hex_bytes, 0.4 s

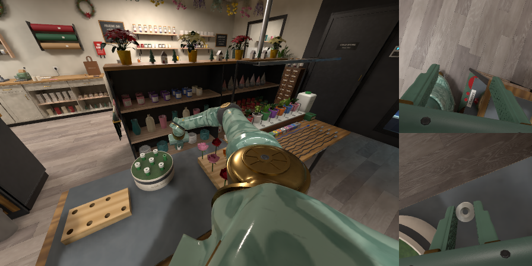R -130 526 662, -11 93 34, 95 0 33, 24. L -398 285 -190, -29 94 -20, -56 0 83, 71. Base. Head -66 32. Camera 618, 0 54 84, 100 0 0

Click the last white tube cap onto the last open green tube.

69D56A4D6800800800DED8008008008008008005AE800800800800800
